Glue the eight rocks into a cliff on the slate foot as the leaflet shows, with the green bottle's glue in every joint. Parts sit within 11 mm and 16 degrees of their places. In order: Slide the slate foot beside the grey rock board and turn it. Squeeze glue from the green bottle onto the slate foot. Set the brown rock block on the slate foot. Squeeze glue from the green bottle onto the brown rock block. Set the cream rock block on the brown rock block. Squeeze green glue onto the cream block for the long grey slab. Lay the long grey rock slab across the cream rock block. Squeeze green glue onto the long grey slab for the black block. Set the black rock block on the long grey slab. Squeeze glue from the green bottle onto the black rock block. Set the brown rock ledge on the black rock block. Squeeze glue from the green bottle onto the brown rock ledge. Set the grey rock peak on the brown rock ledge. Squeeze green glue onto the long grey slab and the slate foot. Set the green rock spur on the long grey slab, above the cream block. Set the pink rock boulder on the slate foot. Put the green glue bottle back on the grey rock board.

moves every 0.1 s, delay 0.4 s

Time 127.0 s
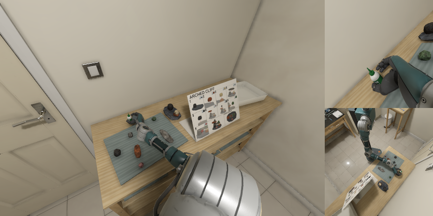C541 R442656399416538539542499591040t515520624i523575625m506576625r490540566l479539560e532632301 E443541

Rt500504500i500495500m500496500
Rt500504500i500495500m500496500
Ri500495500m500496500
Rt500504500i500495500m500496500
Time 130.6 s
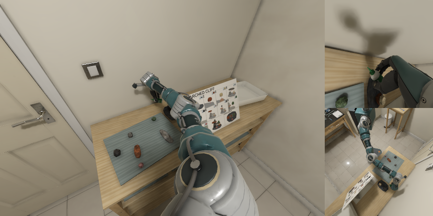C541 R491638430531594484508515599025t515526624i524565625m506566625r490543556l478541551e523584343 E443541

R541504483490492473500
R544505485491493474500
R545506488492494476500
R539507492494495483500
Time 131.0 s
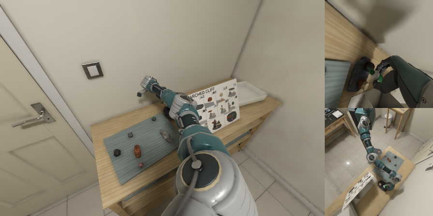C541 R508638425567571478505525597025t515526624i524565625m506566625r490543556l478541551e521583344 E443541

R529506497496497490500
R516503499498499495500i498489497
hold
hold
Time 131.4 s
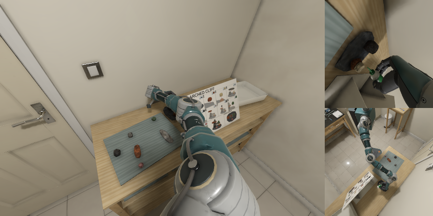C541 R527639420590539479507535593025t515526624i524565625m506566625r490543556l478541551e527586343 E443541

hold
hold
hold
hold
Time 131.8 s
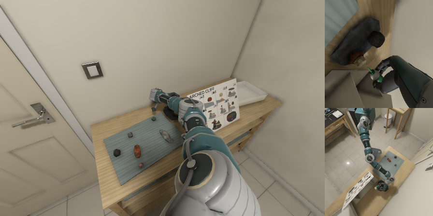C541 R533641420592532479508537592025t515526624i523565625m506566625r490543556l478541551e529587342 E443541

R501499497
hold
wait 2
R500500498
R499502498500499500500
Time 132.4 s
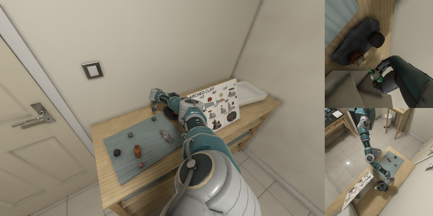C541 R533641420592532479508537593025t515526624i523565625m506566625r490543556l478541551e529587342 E443541

R499504498500498500500
R499504498500498500500
R499504498
R500504498500499500500
R500503498
R501503498
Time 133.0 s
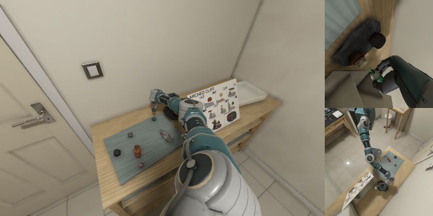C541 R533642420593532480507537593025t515526624i523565625m506566625r490543556l478541551e529587342 E443541

R501503498
R501503498
R500502498
R500498498
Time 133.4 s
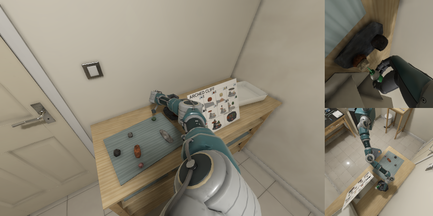C541 R532644420593532482505538593025t515526624i523565625m506566625r490543556l478541551e528588341 E443541

R500495498
R500493498t504517496m500493498
R501492498
R501492498
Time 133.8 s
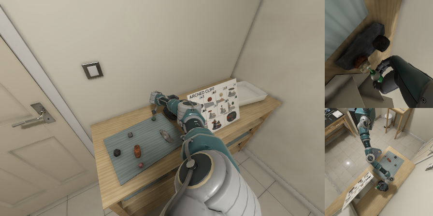C541 R533646421593532482505537593025t514526624i523565625m506566625r490543556l478541551e527589341 E443541

R501493498e500495502
R500493498
R500493498
hold
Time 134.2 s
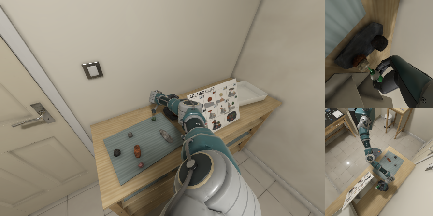C541 R532644421593532482505537593025t515526624i523565625m506565625r490543556l478541551e529588341 E443541

hold
hold
R498492501502497501500
R495486506504494502500
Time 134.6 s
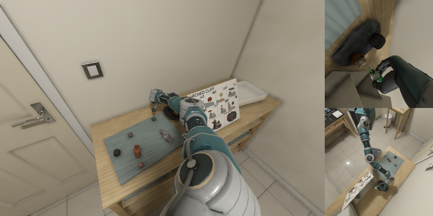C541 R532641421593532482505537593025t515525624i523565625m506565625r490543556l478541551e530586342 E443541

R489489517506488503500
R483496527508483504500
R481500529509481504500t501518496m500495498
R483502527509481504500
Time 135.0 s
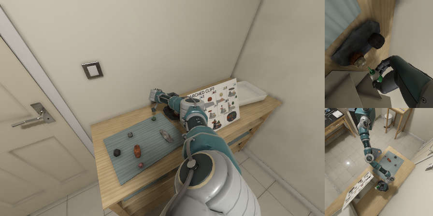C541 R532640421593533484503537593025t516525624i523565625m506565625r490543556l478541551e531585342 E443541

R488506520508485503500
R492508513505490502500
R496506506502495502500
R498501501501498501500
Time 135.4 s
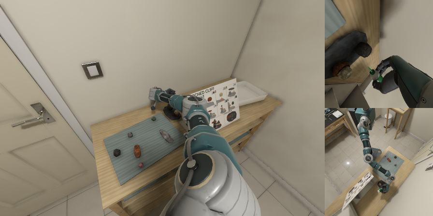C541 R525638432592538508481526595025t515525624i523565625m506565625r490543556l478541551e533584342 E443541

hold
hold
hold
hold
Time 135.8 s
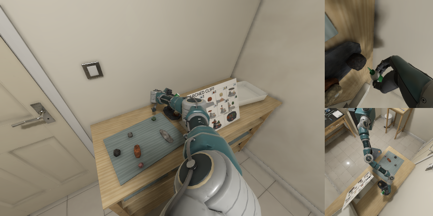C541 R521641440588540525466519592025t515526625i523565625m506566625r490543556l478541551e532585342 E443541

R501500498
R501501498500499500500
R501502498
R501503498500499500500
R501503498
R501503497500499500500
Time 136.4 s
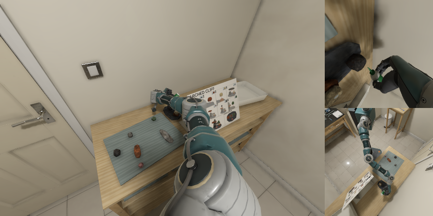C541 R521641440588540525465518592025t515526625i523565625m506566625r490543556l478541551e532586342 E443541

R500503497
R500503498
R500503499
R500502498
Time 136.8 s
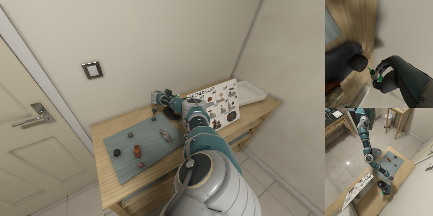C541 R521643440588540526464519591025t515526625i523565625m506566625r490543556l478541551e532586342 E443541

R500502498
R501503498
hold
R500497498
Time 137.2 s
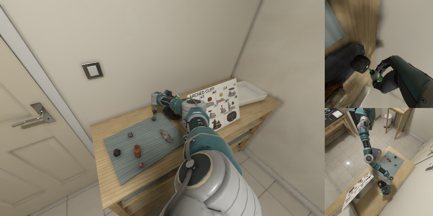C541 R521645440587540527463519591025t515526625i523565625m506566625r490543556l478541551e532587342 E443541

R500494498
R500492498
R501492498
R500492498
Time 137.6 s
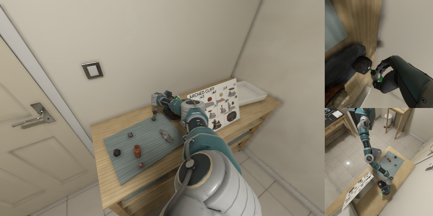C541 R521646440587541527463519591025t514526625i523565625m506566625r490543556l478541551e531588341 E443541

R500493498
R501493498
R501494498
hold
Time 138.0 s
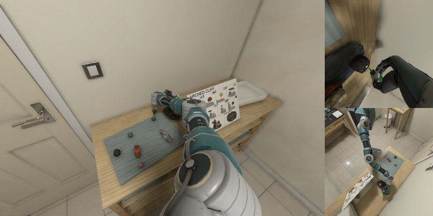C541 R521644440587541527463519591025t514526625i523565625m506566625r490543556l478541551e533586342 E443541

hold
Rt504517495
hold
R498495497501500503500
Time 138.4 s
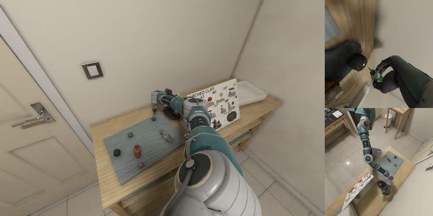C541 R521642440587541527463519591025t514526625i523565625m506566625r490543556l478541551e534585342 E443541

R493488494501502509500
R486487490502504516500
R478492486502506522500
R472498483502507525500
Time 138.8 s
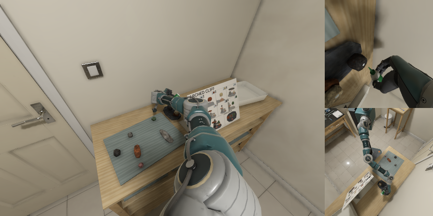C541 R521642440587541527463519591025t515526624i523565625m506566625r490543556l478541551e534585342 E443541

R469499482502508527500t501517495e506496500
R470500482502508527500e508495499
R471500482503507527500
R471502482503507527500
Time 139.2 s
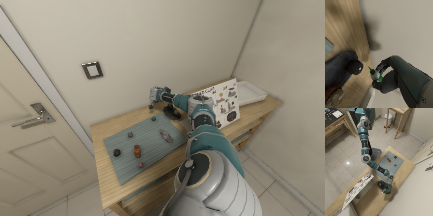C541 R515639437578558524465509593025t516526624i523565625m506566625r490543556l478541551e538582342 E443541

R472501482502508527500
R471502482502507528500
R473502483502507528500
R474502483502508527500
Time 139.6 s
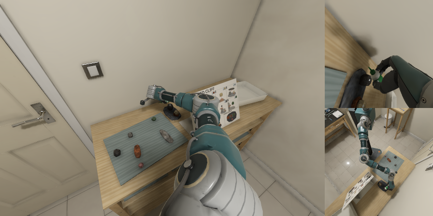C541 R501641429551584519475494597025t515526624i523565625m506566625r490543556l478541551e543580341 E443541

R475503483502508527500
R475504483502507527500
R476504484503507527500
R477504484503508527500
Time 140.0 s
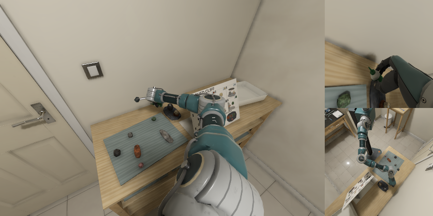C541 R487642422516597518490484598025t515526624i523565625m506566625r490543556l478541551e548580340 E443541

R477505484502508528500
R477506484502507528500e503516493
R477507483502507527500
R476506484502508527500
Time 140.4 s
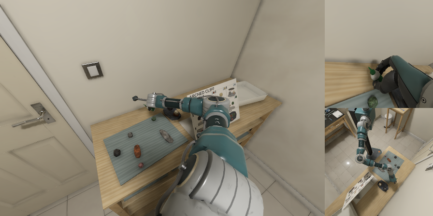C541 R475644415479595521509481598025t515526624i523565625m506566625r490543556l478541551e552581338 E443541

R474508483502508528500
R471509481503507527500
R468511480503507526500e478560464
R469510481502506522500e471559459
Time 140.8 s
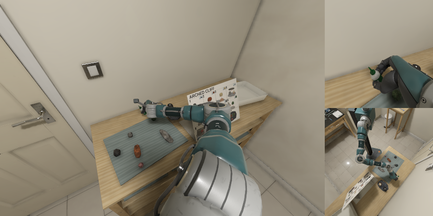C541 R463646409445579527526485595025t515526624i523565625m506566625r490543556l478541551e554588335 E443541

R475510483501505515500e471547462
R484506489501503508500e479529475
R493502495501501503500
R499499498501500501500
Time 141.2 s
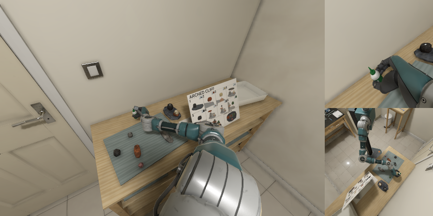C541 R450649402422551536540496591025t515526624i523565625m506566625r490543556l478541551e548609324 E443541

hold
hold
R500500499
R500502499500500499500e497502498
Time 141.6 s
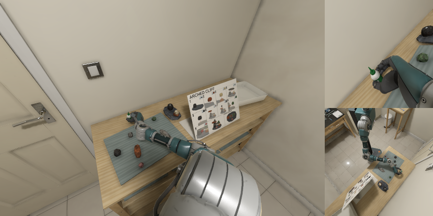C541 R442652398417539540545502589025t515526624i523565625m506566625r490543556l478541551e540623313 E443541

R501504499499500498500e496504496
R501504499499500498500e495504496
R501505499500500498500e496503497
R500504499
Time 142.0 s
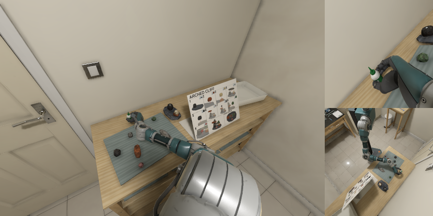C541 R442652398417539541544501590025t515526624i523565625m506566625r490543556l478541551e540623312 E443541

R500504499
R500504499
R501504498
R501504498
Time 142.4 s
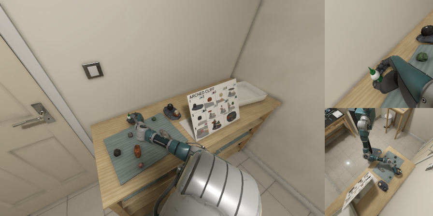C541 R442654398419542540544501590025t515526624i523565625m506566625r490543556l478541551e539625310 E443541

R500499499t501509498i499494498m500497499
Rt499500500i499500500m499500500
Rt499499500i500501500m500501500
Rt500499500i500502500m500502500
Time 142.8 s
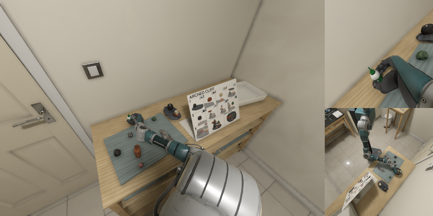C541 R442656398418541540544500590025t515526624i524565625m506566625r490543556l478541551e538626310 E443541

Rt500499500i500502500m500503500
Rt500498500i500503500m500503500
Rt500492500i500509500m500508501r500498504l500500502
Rt500493500i500509500m500508501r500499504l500499503
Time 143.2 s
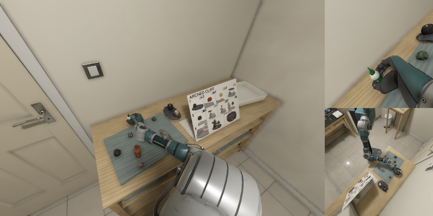C541 R442656398419542540545501590028t515524625i523567626m506567625r490543556l478541551e537626310 E443541

R503497497r500498507l501498506
R514492492m500503500l500499504
R524486487r500500504l500500503
R525481486r500500502l500500502e532489499
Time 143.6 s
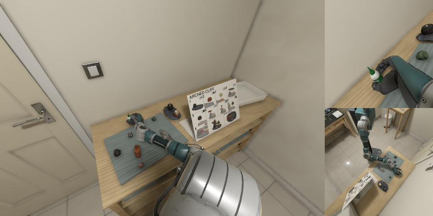C541 R442656398419542540545501590039t515519625i523573626m506573625r490542558l478541552e537626310 E443541

R520480488r500500502e527487502
R510487493
Rr500500502l501500501
Rr500499501
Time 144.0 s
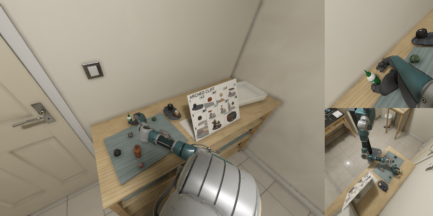C541 R449652395419542540545501589046t515516624i523577626m506577625r490541564l478540557e544625308 E443541

R500499499l500500501
hold
Rt500497501i499505501m500494497
Rt500488501i497514501m499482487
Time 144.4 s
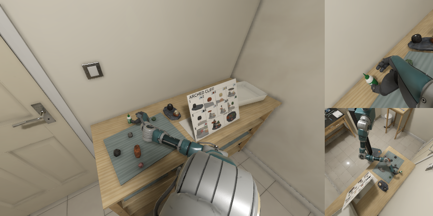C541 R452648393419542540545501589046t515516624i523577626m506577625r490541566l479540558e551621309 E443541

Rt500478500i495523499m499470469
Rt500476498i494521498m500475460
Ri494514497m501486468
Ri497506498m501495483
Rm501498493
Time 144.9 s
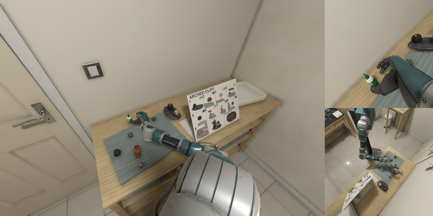C541 R453648393419542540545501590052t515509626i522587627m505564617r490540566l478540559e551621309 E443541

Rm500500495
hold
hold
R508495496497501496500t500510501i499495500m500500499
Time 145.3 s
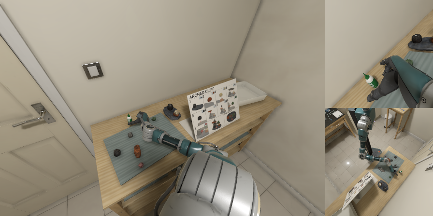C541 R453648393419542540545501590070t515489623i515605624m506543579r490540566l478540559e551621309 E443541

R518491491494503491500t500515501i499489500
R531491483489505486500t500514499i500490500e528471516
R541495477486507481500t500511493i500494498e531464517
R546497475484507478500t500511486i500493490e527462517
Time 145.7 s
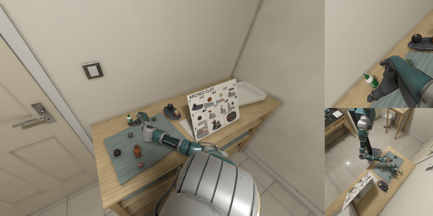C541 R453648392419542540545501589070t515488623i515602625m506544575r490540566l478540559e551621309 E443541

R545498475483507478500t500504494i500492488e521465515
R542498477483507478500t500503494i500496493e513470515
R539498479483508477500t500502496i500497493e506475515
R537501481482508477500t500506494i500498501m500500499e500480515
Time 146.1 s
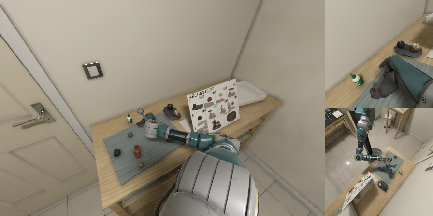C541 R468646385435566537553504585045t515507620i515590625m506544574r490540566l478540559e562610314 E443541

R535505482483508477500t500501497i500499497m501500500e496485513
R534515483484507478500t500502500i500498500m500500499
R532524484485507480500t500505500i501493498m500500498r500501498l501500498
R525527488489505486500t500500501i500499500m499500500r500501500l501500500
